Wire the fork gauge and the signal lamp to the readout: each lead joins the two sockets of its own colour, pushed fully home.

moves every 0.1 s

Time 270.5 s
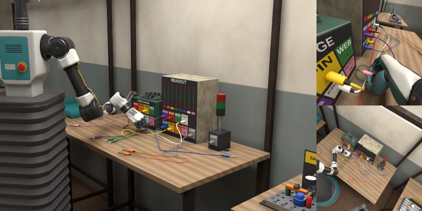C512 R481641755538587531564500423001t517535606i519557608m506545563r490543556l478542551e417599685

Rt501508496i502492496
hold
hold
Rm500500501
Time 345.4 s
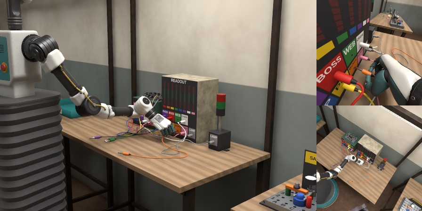C512 R517640714537587531564500423002t519534606i518557608m507546563r490543556l478542551e415592674

R502496503t502515492i503485490
R504497503t502516492
R504496503
R499498501500500500500t503515493i503484489
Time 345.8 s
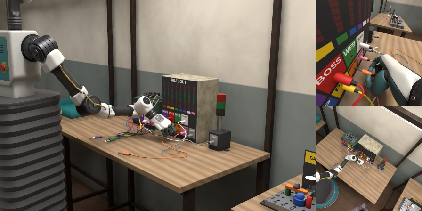C512 R517640714537587531564500423002t519535605i519557608m507546563r490543556l478542551e416591675

hold
hold
hold
hold
hold
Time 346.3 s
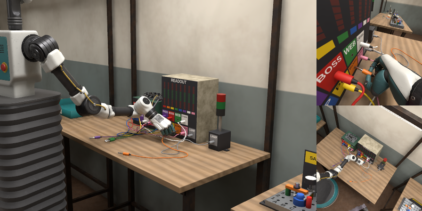C512 R517640714537588531564500423002t519535606i518557608m507546563r490543556l478542551e415592674

R497498498
R494498496
R494498496t502513494i503486491
Rt501509497i502490494m500500499
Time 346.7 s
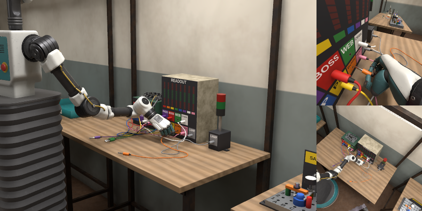C512 R516640713537588531564500423002t520535606i519557608m507546563r490543556l478542551e414593673

Rt501506498i502492495
hold
hold
R499497500502494497500i501492495
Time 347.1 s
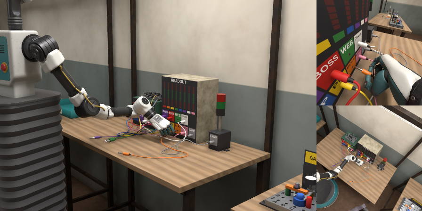C512 R516640713537588531564500423003t520534606i520557608m507546562r490543556l478542551e414593672

R498497500504489495500
R497497498503491497500t501508497i501491494m500500501
R498497499t501507497i501492495
hold
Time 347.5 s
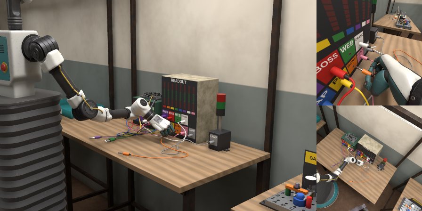C512 R515639713537585538572500430003t520534606i519557608m507546562r490543556l478542551e413595666

R499499501
hold
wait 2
R499498500
R499498501
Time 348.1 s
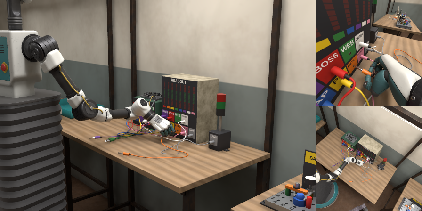C512 R515640713537585538572500431003t520534606i518557608m507546563r490543556l478542551e413595667

R500498502
R501498503
R502497503
R503497503
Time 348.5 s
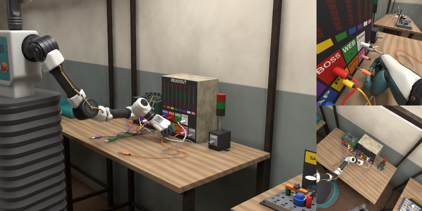C512 R516640714537585538572500431003t520534606i518557608m507546563r490543556l478542551e413594668

R503498502
R502498502
R503497502500500499500t501509496i502491494
R504497502t501510496i502489494
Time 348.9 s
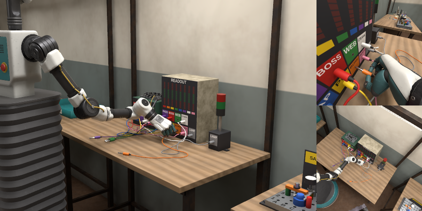C512 R517640714537585538572500430002t519534606i519557607m507546563r490543556l478542551e414593669

R499498501500500500500t502512495i503488493
Rt503513494i503487492
R498498502
hold
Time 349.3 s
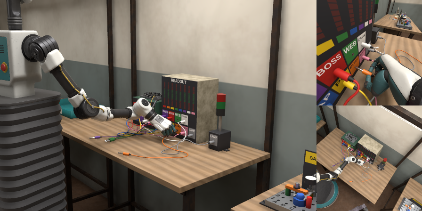C512 R517640714537585538572500430002t518534606i519557607m507546563r490543556l478542551e414593669

hold
hold
R496497499t502514493i503486491
R493497497t502516492i503484489
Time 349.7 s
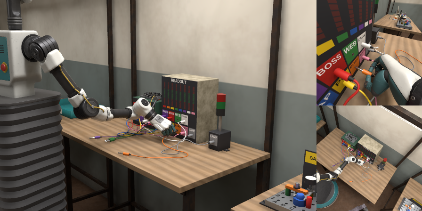C512 R517639714537585538572500430002t519534606i519557607m507546563r490543556l478542551e414594669

R494498496t502514494i503486491
Rt502509497i502490494m500500499
Rt502506498i501492495
hold
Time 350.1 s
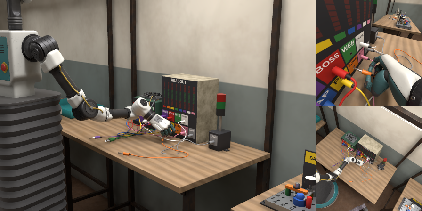C512 R515639714537585538572500430002t518534606i520557608m507546562r490543556l478542551e413594667

hold
hold
R499500499498503502500
R500501498495507505500
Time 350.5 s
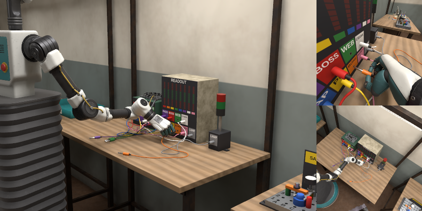C512 R516640713536586537571500429003t519533607i519557608m507546562r490543556l478542551e413594668

R501502498494509507500
R501502499494509507500
R500501499496506504500
hold
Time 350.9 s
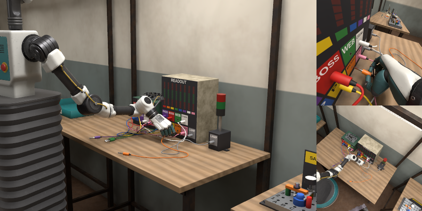C512 R516641712532591526562500422003t519533607i519557608m507546562r490543556l478542551e417590676

hold
R499497499500500500500
hold
hold
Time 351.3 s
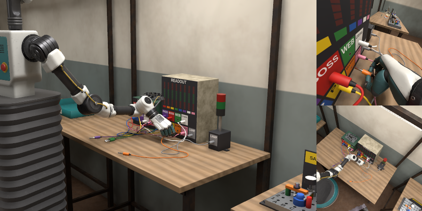C512 R516642712532591526562500422003t519533607i519557608m507546562r490543556l478542551e417590676

hold
R498497502
R497497504
R498497504
R500498503
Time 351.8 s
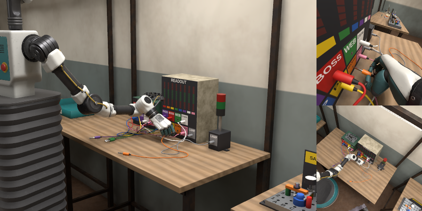C512 R516641713532591526562500422003t519533607i519557608m507546562r490543556l478542551e417590677

R502498503
R502498503
R502497503
R503494503t502509496m500500501
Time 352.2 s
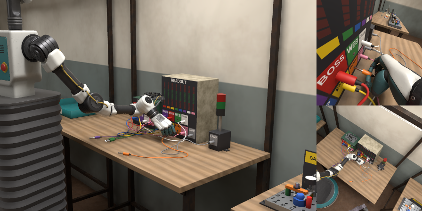C512 R517641714532591525562500421003t518533607i519557608m507546562r490543556l478542551e418589679

R503493503t502511495i502490494
R499500501t503513494i502488493
Rt503512494
Ri501487492
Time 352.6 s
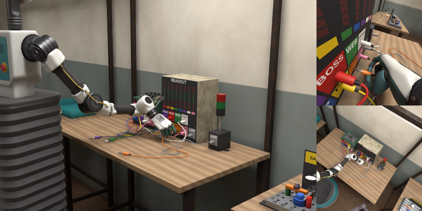C512 R517642714532591525562500421002t518534606i522557608m507546563r490543556l478542551e418589679

hold
hold
Rt504512494i503489493
R498498500t504515493i503487492
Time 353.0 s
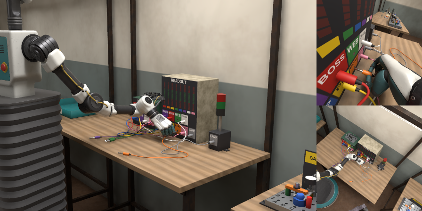C512 R517642714532591526562500422002t518534606i519556607m507546563r490543556l478542551e418589679

R496498498t504516491i503485490
R495498497
Rt502512494i502488493m500500499
R497498499t502507497i501492495
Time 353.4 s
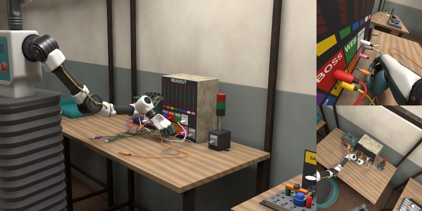C512 R516642713532591526562500422002t519534606i521557608m507546563r490543556l478542551e417590677

Rt501506498
hold
Ri500492495
hold
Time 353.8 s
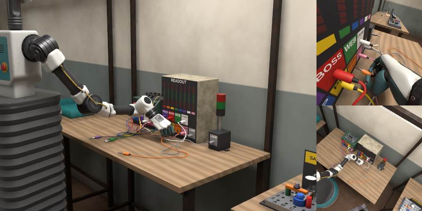C512 R516642713532591526562500422003t519533607i518557608m507546562r490543556l478542551e417590677

R499495499
R498491497
R498490496
hold
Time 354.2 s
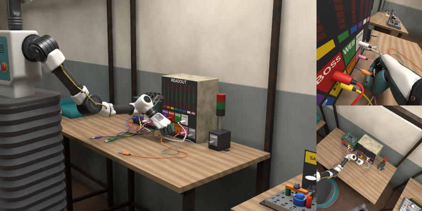C512 R516640712532591526562500422003t519533607i518557608m507546562r490543556l478542551e416591676

hold
hold
hold
Rt501508496i501493496m500500501
hold
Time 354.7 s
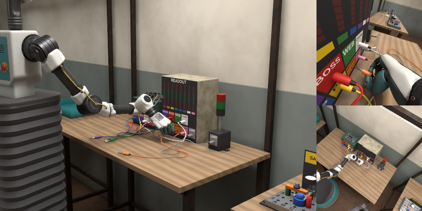C512 R516639712532591526562500422003t519533607i518557608m507546562r490543556l478542551e416591676

hold
R498497501
R497497503
R496497505
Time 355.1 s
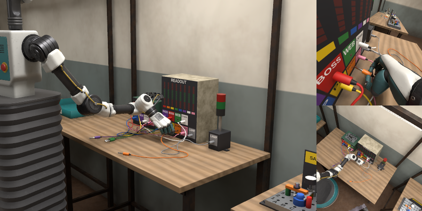C512 R515639713532591526562500422003t519534606i518557608m507546563r490543556l478542551e416591676

R497498505
R500498504
R502498504
R503497503
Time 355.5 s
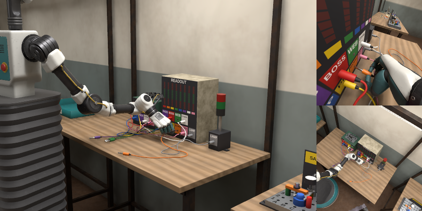C512 R515639715532591526562500422003t519534606i518557608m507546563r490543556l478542551e417590678

R502498502
R503498500
R504498499
R504498498
